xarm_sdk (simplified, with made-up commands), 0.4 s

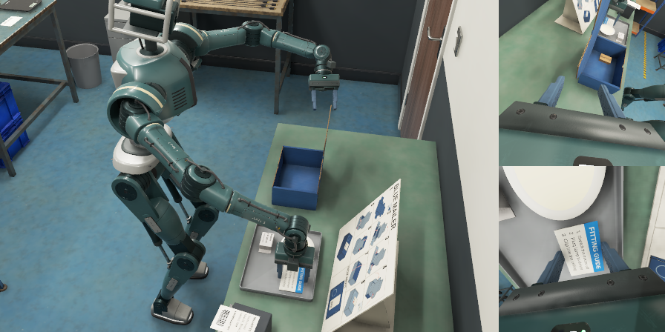R 576 -422 816, 0 1 -100, 100 2 0, 69. L 586 225 1008, 18 -78 -61, -98 -22 -1, 64. Base. Camera 667 -1405 2080, -17 74 -65, 98 22 -1
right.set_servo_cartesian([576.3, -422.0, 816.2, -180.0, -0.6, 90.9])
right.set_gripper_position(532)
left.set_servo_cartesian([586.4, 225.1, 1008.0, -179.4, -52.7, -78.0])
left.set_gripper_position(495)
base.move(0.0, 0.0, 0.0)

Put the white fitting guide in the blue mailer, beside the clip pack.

right.set_servo_cartesian([575.6, -422.8, 854.2, -180.0, -0.6, 90.9])
right.set_gripper_position(458)
left.set_servo_cartesian([586.6, 224.9, 1008.0, -179.4, -52.7, -78.0])
base.move(-0.1, 0.0, 0.0)
